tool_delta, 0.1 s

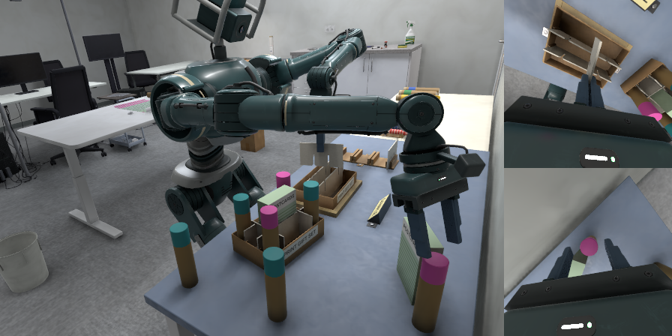R 273 341 416, 15 94 -30, -91 0 -42, 59. L 183 359 915, 1 100 1, -36 1 -93, 2. Base. Camera 527, -3 41 91, 100 8 0

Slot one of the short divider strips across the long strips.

R500500500 L498530506500500518498 B500500500
